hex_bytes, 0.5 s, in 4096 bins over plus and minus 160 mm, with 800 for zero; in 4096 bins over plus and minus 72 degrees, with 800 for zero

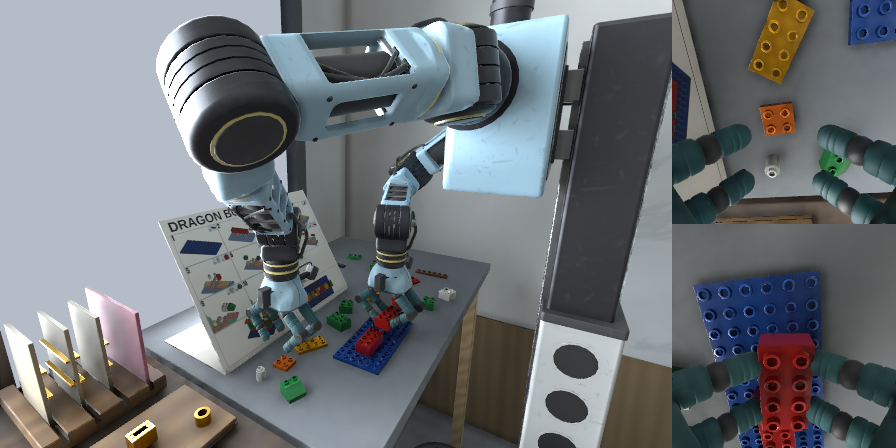R 109 389 644, 0 100 0, 80 0 -60, 25, tips 19 -19 108, 19 22 110, -19 21 109, -19 -20 109. L -95 370 545, -1 100 0, 80 0 -61, 40, tips 19 28 113, 19 -28 112, -19 -28 113, -19 28 112. Base. Camera 421, 0 26 97, 100 0 0

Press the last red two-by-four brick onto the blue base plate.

81874D7F47D2806752E81800800800800800800800800800800800800800800800800800800A3B800800800800800800800800800800800800800800800
